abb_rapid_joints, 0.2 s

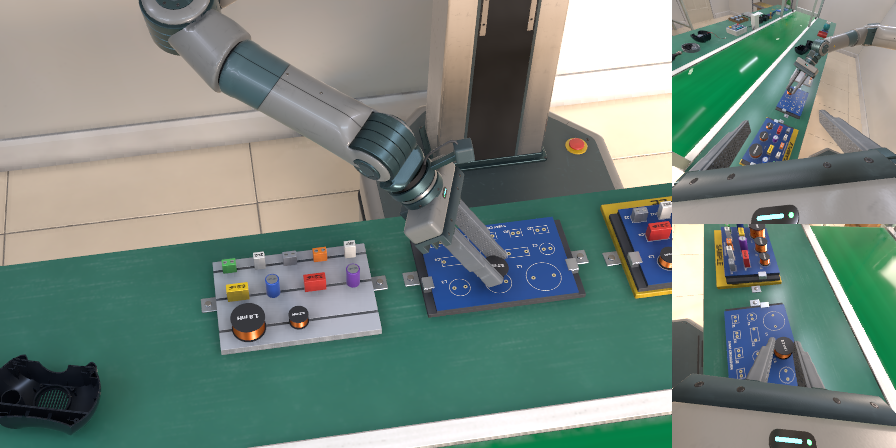R joints 65 58 -83 108 -92 44 -28, 604 -201 58, 24 58 -78, 94 -35 3, 33. L joints 43 46 -14 119 -80 85 -1, 547 190 312, 19 -79 -58, -86 -42 29, 128. Torso joints 666. Base. Camera 1511 -536 1306, -63 8 -77, 15 99 -2
T_ROB_R: MoveAbsJ [64.6,57.9,-82.6,107.6,-92.0,43.7,-27.6], vmax, fine, tool0;
T_ROB_R: g_MoveTo 33.4;
T_ROB_L: MoveAbsJ [42.6,46.3,-13.9,118.9,-80.0,85.2,-1.3], vmax, fine, tool0;
T_ROB_L: g_MoveTo 128.0;
Set_torso [666.2];
Set_base [0.0,0.0,0.0];

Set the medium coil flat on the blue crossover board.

T_ROB_R: MoveAbsJ [57.2,59.8,-79.2,106.3,-82.9,32.9,-37.9], vmax, fine, tool0;
T_ROB_R: g_MoveTo 0.0;
Set_base [0.0,0.2,0.0];
